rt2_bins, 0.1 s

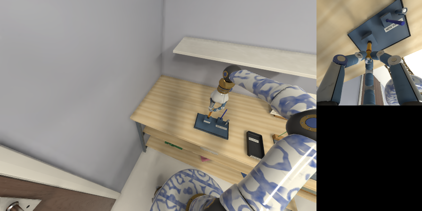R 569 65 151, -1 0 -100, -87 -49 1, 8, tips 0 -14 146, 10 5 146, -9 5 146. Base. Camera 12 183 695, 61 28 -74, 41 -91 0

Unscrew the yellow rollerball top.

0 128 128 128 128 128 119 255 128 124 130 132 132 131 124 131 130 128 128 128
